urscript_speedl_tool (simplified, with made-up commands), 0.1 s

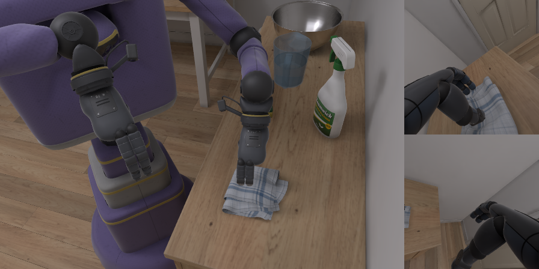R -159 398 378, 0 100 0, 44 0 -90, 83, tips 17 -11 104, 26 92 107, 7 92 107. L 48 610 487, 0 100 5, 15 -5 99, 43, tips 17 -11 106, 26 -70 106, 7 -70 106. Camera 1492, -7 70 71, 100 9 0

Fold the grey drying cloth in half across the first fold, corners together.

right: speedl(in_tool([0.000, 0.000, 0.000, 0.00, 0.00, 0.00]), a=5)
right: rq_move(0)
right: set_thumb([0.000, 0.000, 0.000])
right: set_index([0.000, 0.000, 0.000])
right: set_middle([0.000, 0.000, 0.000])
left: speedl(in_tool([-0.037, -0.034, -0.010, -0.04, 0.02, -0.72]), a=5)
left: rq_move(112)
left: set_thumb([0.000, 0.000, 0.000])
left: set_index([0.000, 0.000, 0.000])
left: set_middle([0.000, 0.000, 0.000])
